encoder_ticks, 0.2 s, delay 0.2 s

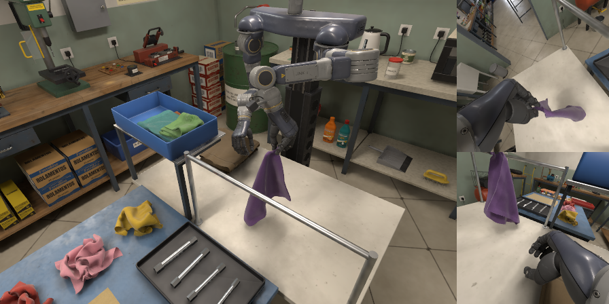R joints 24 -7 -56 110 1 -55 26, 393 62 137, 4 45 -89, 98 18 13, 29, tips 15 25 124, 21 69 125, 3 69 125, -12 69 121, -28 71 109. L joints 41 103 -94 76 86 -107 135, 527 303 329, 5 -20 -98, 23 -95 21, 0, tips 11 -38 125, 23 -52 126, 1 -52 126, -12 -47 121, -27 -49 109. Torso joints 657. Base. Camera 1131 719 845, -55 -60 -58, -71 70 -5
2324,1964,1410,3297,2054,1420,2339,29,15,25,124,21,69,125,3,69,125,-12,69,121,-28,71,109,2513,3219,974,2908,3029,829,3586,0,11,-38,125,23,-52,126,1,-52,126,-12,-47,121,-27,-49,109,657,0,0,2048

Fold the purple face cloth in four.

2324,1964,1410,3297,2054,1420,2339,29,15,25,124,21,69,125,4,69,125,-12,70,121,-28,72,109,2491,3224,949,2895,3017,799,3573,0,21,-82,101,18,-26,113,5,-39,119,-12,-47,122,-27,-49,109,657,0,0,2048
